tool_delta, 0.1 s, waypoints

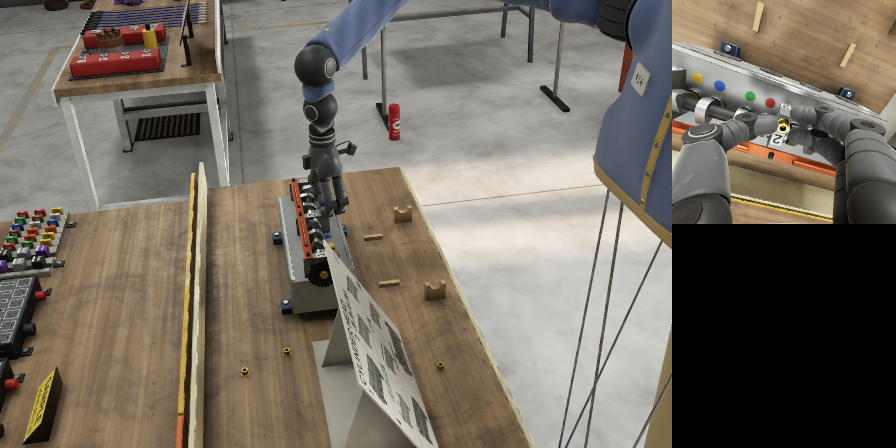R -71 910 1544, -1 100 1, 41 1 -91, 12, tips 0 -18 159, 15 16 160, -15 17 161. Base. Camera 1081, -3 52 85, 100 5 0

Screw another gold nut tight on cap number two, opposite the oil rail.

R498494500500500414499t500500500i500499499m500500500 B500500499
